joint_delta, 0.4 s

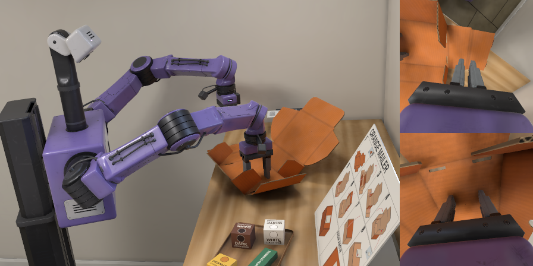R joints 120 12 52 70 -25 -89 -28, 583 -79 15, 0 0 -100, -99 -12 0, 55. L joints 124 30 67 80 -25 -110 83, 550 146 115, 0 -2 -100, -5 100 -2, 14. Torso joints 568. Base. Camera 204 -1480 742, 14 92 -36, 98 -18 -10

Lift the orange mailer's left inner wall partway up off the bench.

R488499496501493511497501 L459648472592383550417503 T499 B500500500
